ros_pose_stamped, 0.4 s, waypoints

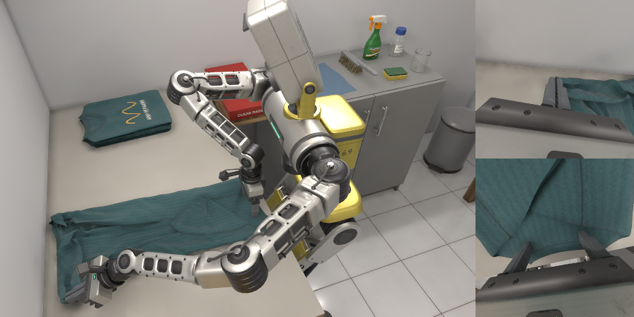R 184 0 794, 1 0 -100, 3 -100 0, 90. L 721 221 844, 84 -7 -53, -8 -100 0, 2. Base. Camera 423 779 1748, -18 -71 -68, -97 25 -1
right_pose: {position: {x: 0.1838, y: 0.0001, z: 0.7944}, orientation: {x: -1.000, y: -0.014, z: -0.005, w: 0.002}}
right_gripper: {position: 0.0901}
left_pose: {position: {x: 0.7209, y: 0.2208, z: 0.8438}, orientation: {x: 0.874, y: -0.037, z: 0.483, w: 0.020}}
left_gripper: {position: 0.0019}
base: {forward: 0.0000, left: 0.0000, turn_left: 0.000}

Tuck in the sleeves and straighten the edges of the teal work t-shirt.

right_pose: {position: {x: 0.1717, y: -0.0013, z: 0.7924}, orientation: {x: -1.000, y: -0.014, z: -0.002, w: 0.001}}
left_pose: {position: {x: 0.7168, y: 0.2196, z: 0.8415}, orientation: {x: 0.877, y: -0.039, z: 0.479, w: 0.021}}
left_gripper: {position: 0.0035}
base: {forward: 0.0001, left: 0.0000, turn_left: 0.000}
